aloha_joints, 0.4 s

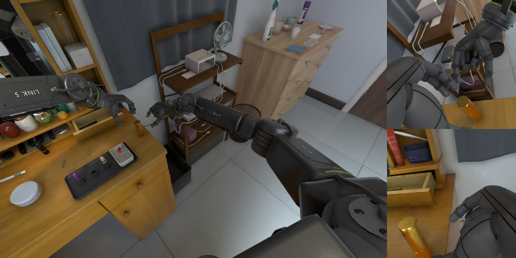R joints 56 29 -63 64 -84 32 -159, 664 -69 66, -6 77 -64, 100 8 1, 33, tips 13 8 105, 13 70 106, 5 36 62, -9 34 55, -19 34 49. L joints 107 15 -132 69 -37 28 165, 629 12 142, -12 -14 -98, -73 68 -1, 50, tips 13 -8 104, 20 -70 105, 5 -70 105, -8 -34 55, -18 -33 48. Torso joints 648. Base. Camera 128 -31 567, 62 -26 -74, -39 -92 0
[1.871, 0.260, -2.295, 1.209, -0.641, 0.490, 2.881, 0.62, 0.013, -0.008, 0.104, 0.020, -0.070, 0.105, 0.005, -0.070, 0.105, -0.008, -0.034, 0.055, -0.018, -0.033, 0.048, 0.981, 0.510, -1.103, 1.116, -1.470, 0.550, -2.780, 0.40, 0.013, 0.008, 0.105, 0.013, 0.070, 0.106, 0.005, 0.036, 0.062, -0.009, 0.034, 0.055, -0.019, 0.034, 0.049, 0.648, 0.000, 0.000, 0.000]

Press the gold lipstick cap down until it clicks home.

[1.925, 0.304, -2.318, 1.303, -0.647, 0.473, 2.903, 0.62, 0.013, -0.008, 0.104, 0.020, -0.070, 0.105, 0.005, -0.070, 0.105, -0.008, -0.033, 0.055, -0.018, -0.033, 0.050, 0.992, 0.536, -1.094, 1.134, -1.459, 0.574, -2.777, 0.41, 0.013, 0.008, 0.105, 0.013, 0.071, 0.106, 0.005, 0.037, 0.062, -0.009, 0.034, 0.055, -0.018, 0.033, 0.050, 0.648, 0.000, 0.000, 0.000]
